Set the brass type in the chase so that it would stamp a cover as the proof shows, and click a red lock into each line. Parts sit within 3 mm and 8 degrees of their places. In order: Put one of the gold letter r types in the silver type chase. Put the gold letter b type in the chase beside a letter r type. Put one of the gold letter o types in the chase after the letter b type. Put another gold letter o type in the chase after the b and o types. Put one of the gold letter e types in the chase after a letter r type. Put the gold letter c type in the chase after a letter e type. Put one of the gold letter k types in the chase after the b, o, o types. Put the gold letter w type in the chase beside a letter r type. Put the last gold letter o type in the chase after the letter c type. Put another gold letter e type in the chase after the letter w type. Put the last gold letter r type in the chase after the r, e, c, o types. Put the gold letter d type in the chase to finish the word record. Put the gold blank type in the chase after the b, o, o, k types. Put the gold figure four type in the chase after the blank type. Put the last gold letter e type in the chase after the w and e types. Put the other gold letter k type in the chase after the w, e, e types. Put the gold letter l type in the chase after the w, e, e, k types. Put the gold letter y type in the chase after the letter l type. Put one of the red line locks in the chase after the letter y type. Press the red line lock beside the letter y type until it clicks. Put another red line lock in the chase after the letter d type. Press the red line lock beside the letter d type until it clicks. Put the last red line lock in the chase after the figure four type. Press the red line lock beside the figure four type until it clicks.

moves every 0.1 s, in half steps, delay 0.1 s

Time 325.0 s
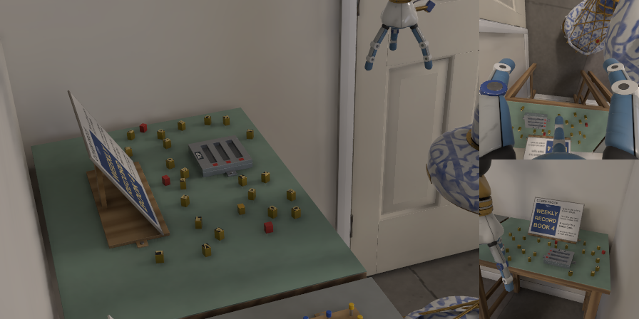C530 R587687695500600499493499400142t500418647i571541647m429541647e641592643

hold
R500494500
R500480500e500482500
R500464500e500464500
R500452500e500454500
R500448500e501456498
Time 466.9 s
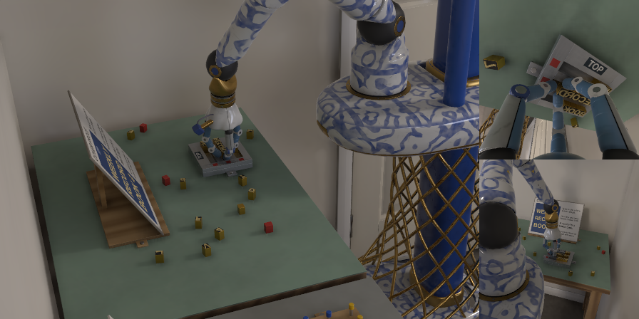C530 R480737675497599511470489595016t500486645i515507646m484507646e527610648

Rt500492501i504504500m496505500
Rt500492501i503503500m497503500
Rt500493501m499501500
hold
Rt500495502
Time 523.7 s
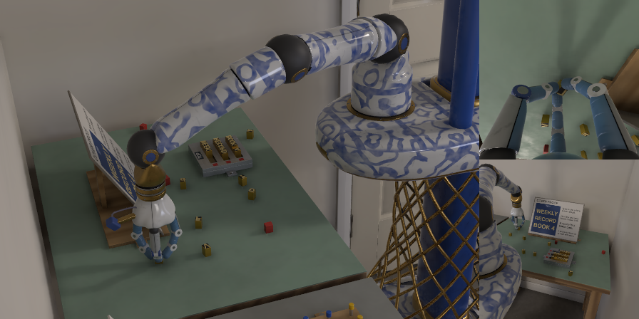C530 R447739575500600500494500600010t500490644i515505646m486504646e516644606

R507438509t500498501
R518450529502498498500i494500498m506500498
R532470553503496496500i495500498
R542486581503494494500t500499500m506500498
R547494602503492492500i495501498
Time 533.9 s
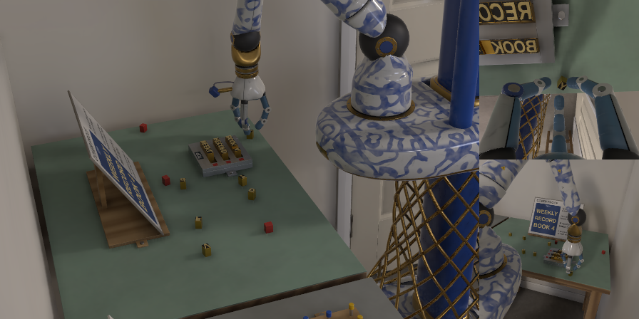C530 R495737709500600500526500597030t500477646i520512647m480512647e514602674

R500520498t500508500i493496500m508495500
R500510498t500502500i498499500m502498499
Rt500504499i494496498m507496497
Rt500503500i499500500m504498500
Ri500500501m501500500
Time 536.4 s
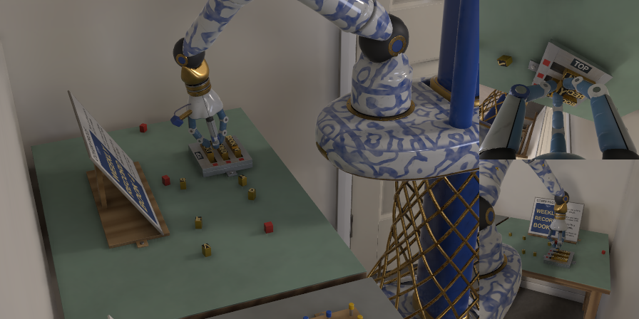C530 R472730674518598508473497596014t500487645i515507647m486505646e512609643

R492502489
hold
R500500500500500500500
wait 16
R500500500500498500500
R500508498500490498500
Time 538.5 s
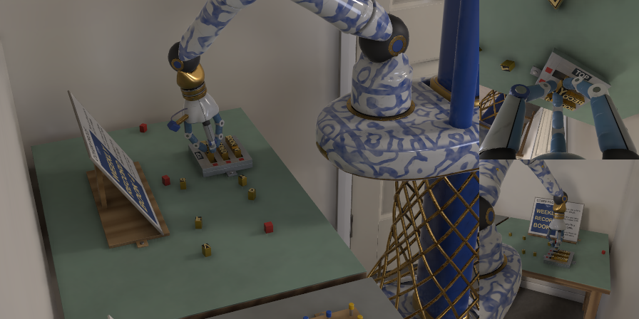C530 R471730672518598508470498595014t500487645i515507647m486505646e511611641

R500514498500482498500
R500516498500486500500
R500514500
R500512500
R498510500
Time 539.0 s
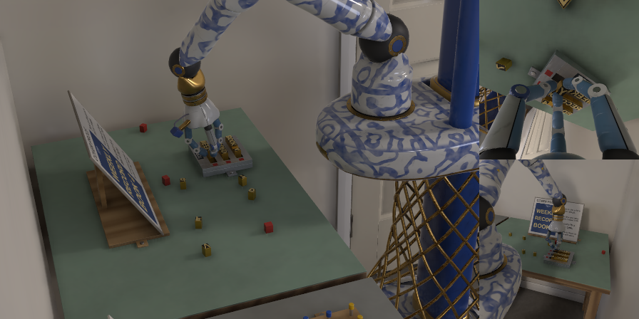C530 R471734672518598509461498592014t500487645i515507647m486505646e509612641

R496506499502500502500
R496504499501500506500
R502504500502500516500
R508506501500498526500
R508504501502498527500
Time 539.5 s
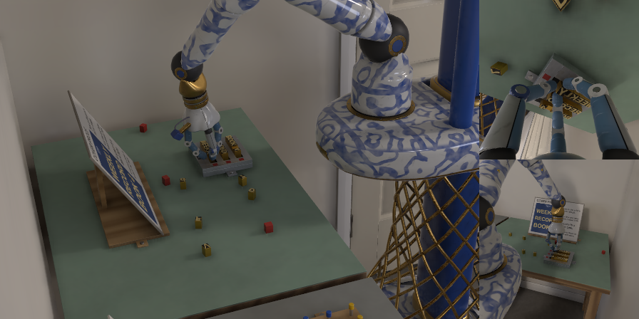C530 R471736672510599510462494592014t500487645i515507646m486505646e511610642

R506502501503498521500
R504502501502500512500
R502500500501500504500
hold
hold
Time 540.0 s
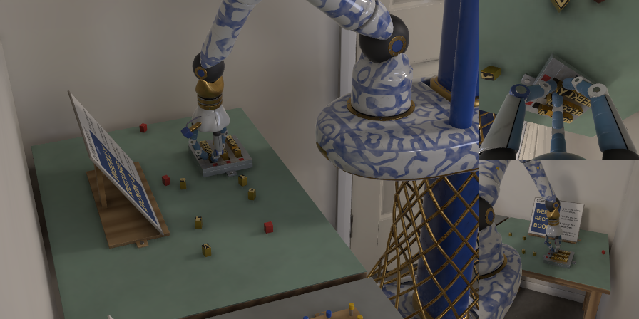C530 R471737672497599512462488592014t500487645i515507646m486505646e513607643

hold
hold
hold
hold
hold
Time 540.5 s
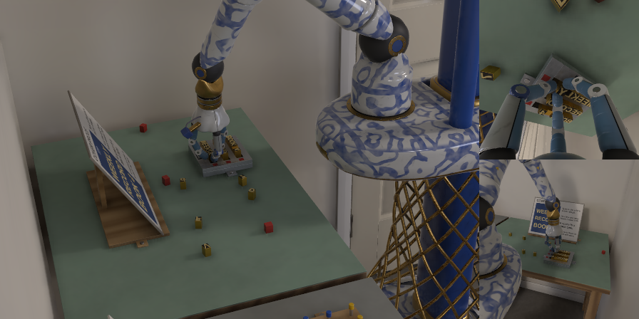C530 R471737672497599512462488592014t500487645i515507646m486505646e513607643

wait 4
Rt500499500i496500498m504501498
Rt500496501i499502499m501503500
R500498500t500493502i502503500m497505501
Rm497505501
Rt500496501i502502501m497504501
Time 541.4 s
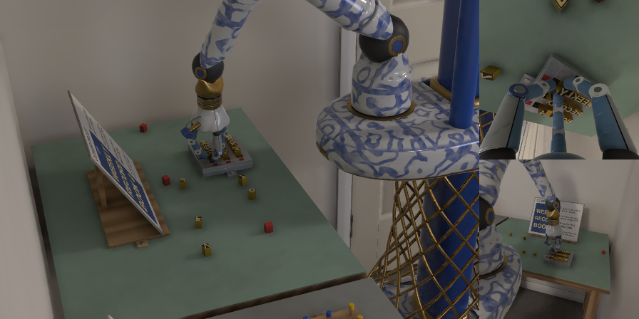C530 R471736672497599512462488592018t500484646i516509646m485507646e513607643

Ri501501500m498502500
hold
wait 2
R500492500
R502484500t500497500i502501500m498501500
R503476496
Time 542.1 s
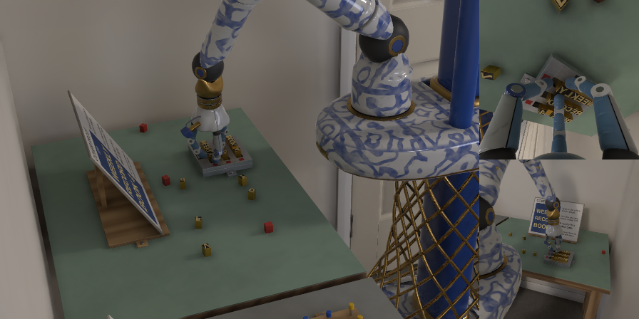C530 R471735672497599512462488592025t500480647i518510646m482511647e514606643

R504472488
R513476468498502500500
R525484441
R537494413496504499500
R545498391494504499500
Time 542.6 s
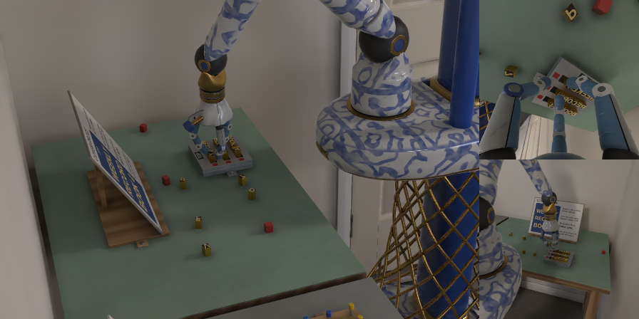C530 R474730666497599511463489592030t500477647i519511646m480512647e520602639

R549500380494504499500
R551500378494504499500
R551500378494504499500
R550500380492504499500
R550502380492504497500
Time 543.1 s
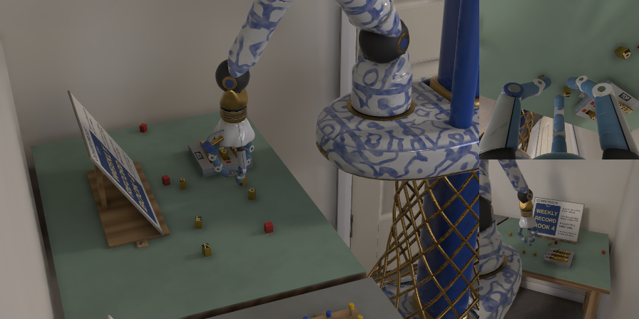C530 R488730635498600506466493594030t500477647i519511646m480512647e533599626

R550506382492504497500
R547516388494504499500
R539522401494504499500
R529522426
R519516452496502499500
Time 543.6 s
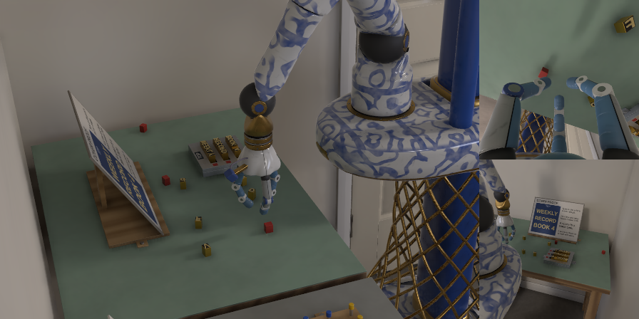C530 R502734603500600501470499595030t500477647i519511646m480512647e545602612

R510510475
R506504489
hold
R500500500
hold
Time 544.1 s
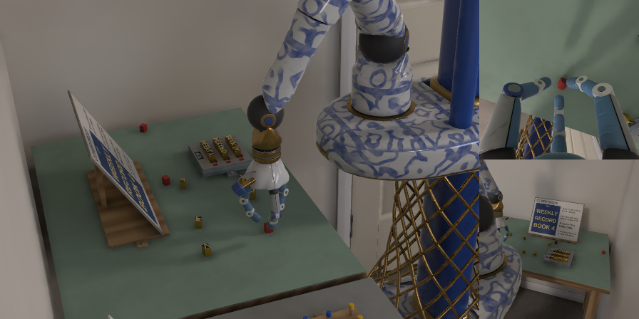C530 R504736599500600500471500596030t500477647i519511646m480512647e546603611

hold
hold
R502506502500498500500
R504514503500496498500
R506522503500496498500
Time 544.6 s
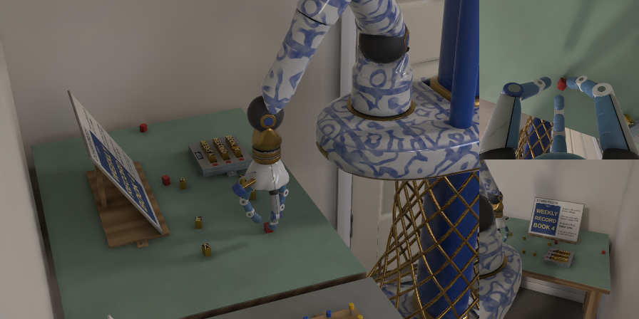C530 R504737599500600500470500595030t500477647i519511646m480512647e545604611

R504526501500496500500t500503500i498499500m502498500
R502520502t500509500i493496500m507496500
R500510500t500502499i498499499m502499499
Rt500505498i493496497m507496497
Rt500504500i497498500m504498500
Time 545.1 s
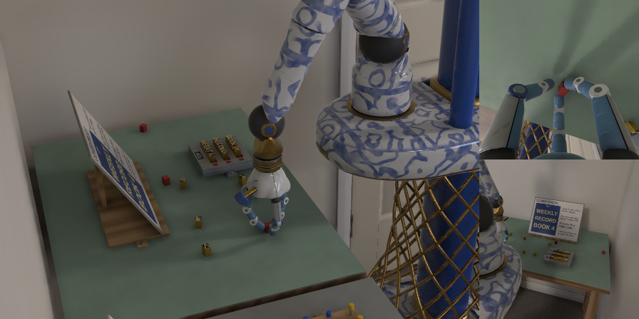C530 R505741599500600500468500595021t500482646i516509646m484509646e542606609

Rt500503501i502501501m499501501
Rt500503501
Rt500500499i497499499m503499499
Rt500504497i491496496m509495496
Rt500507496i487493494m513493494
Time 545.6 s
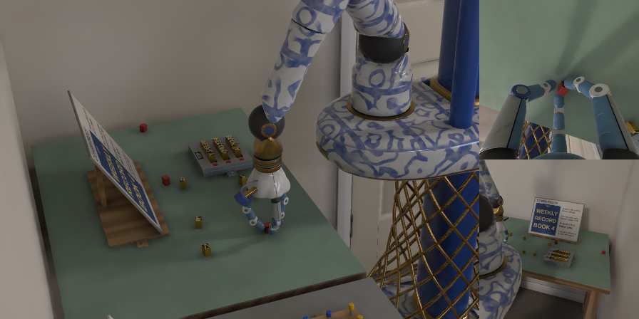C530 R505741599500600500468500595017t500486646i516508646m485509647e542606609

Ri489495495m511494495
R500488500t500502499i491497496m509497496
R500472502t500497502i495501499m505500499
R499452504
R499438508
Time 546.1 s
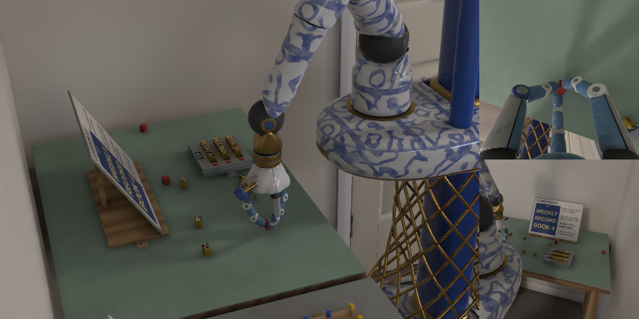C530 R505737599500600500468500595012t500489645i514506646m485505646e544605610

R488444526500500498500i495500498
R478464551503502494500
R464484579503502492500
R454494600503500492500
R449500612503500490500e445508530
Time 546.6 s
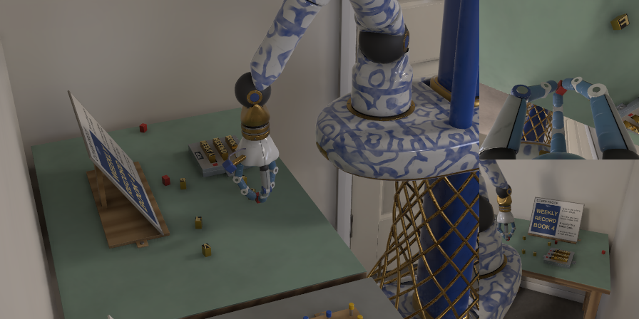C530 R499727612503600501468500595013t500488645i514506646m485506647e544598618

R448500614505502491500
R448500614505502491500
R450500616505500491500
R448502618505500493500
R448504614505500493500
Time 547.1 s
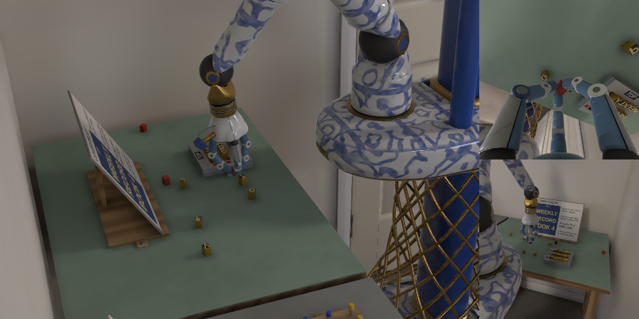C530 R485727642512599504469500595013t500488645i514506646m485506647e529601627

R451508608505502493500
R457514597505502493500
R467516574503500494500
R478512549
R488506528502500500500
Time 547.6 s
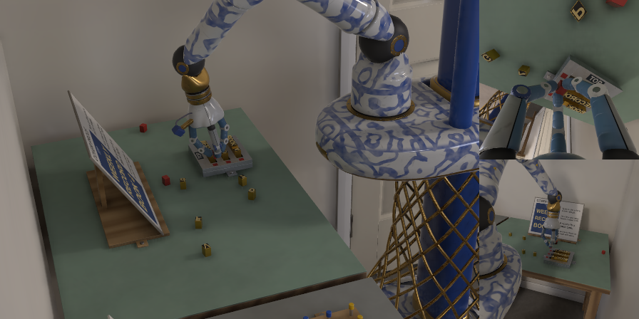C530 R474730666519598507469499595013t500488645i514506646m485506647e514609637

R494504513
hold
R500500500
hold
hold
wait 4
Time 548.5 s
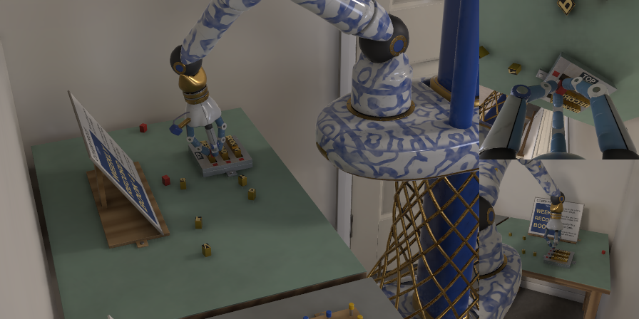C530 R472731669518598508470498595013t500488645i514506646m485506647e512611639

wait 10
R498506500502500500500
R498512500504500501500
R498516500506500501500
R498516500508500501500
R498512502
R498508502
